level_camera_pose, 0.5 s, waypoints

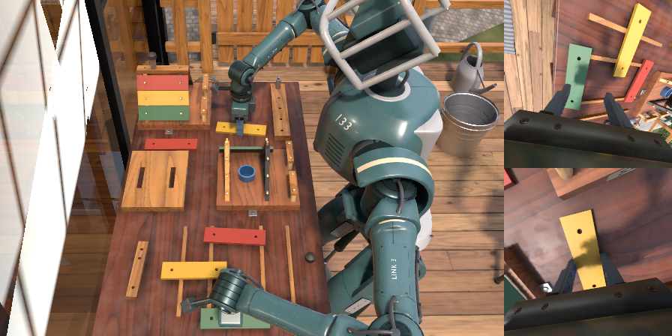R -15 1083 1218, 0 100 0, 10 0 100, 45. L -25 1012 556, 0 92 40, 0 -40 92, 62. Base. Camera 1098, 1 72 69, 100 -2 0
R496771555500600500510500600045 L494753389500592540500460592062 B500500500

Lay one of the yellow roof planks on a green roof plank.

R496765553500600491508509599035
